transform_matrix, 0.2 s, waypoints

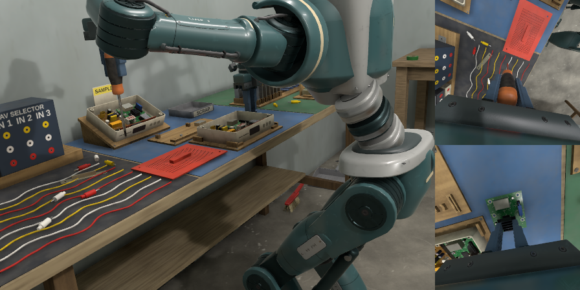R 418 -196 36, -2 0 -100, -5 -100 0, 22. L 397 365 255, -1 -1 -100, -99 -13 1, 29. Base. Camera -393 971 376, 61 -73 -31, -78 -62 -8
right matrix: 0.999 -0.049 -0.016 0.418 -0.049 -0.999 -0.003 -0.196 -0.016 0.004 -1.000 0.036; gripper: 0.022
left matrix: 0.131 -0.991 -0.011 0.397 -0.991 -0.131 -0.009 0.365 0.007 0.012 -1.000 0.255; gripper: 0.029
base: 0.000 0.000 0.000

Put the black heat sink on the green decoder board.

right matrix: 0.999 -0.049 -0.016 0.418 -0.049 -0.999 -0.003 -0.195 -0.016 0.004 -1.000 0.037; gripper: 0.019
left matrix: 0.131 -0.991 -0.011 0.396 -0.991 -0.131 -0.009 0.365 0.007 0.012 -1.000 0.256; gripper: 0.000
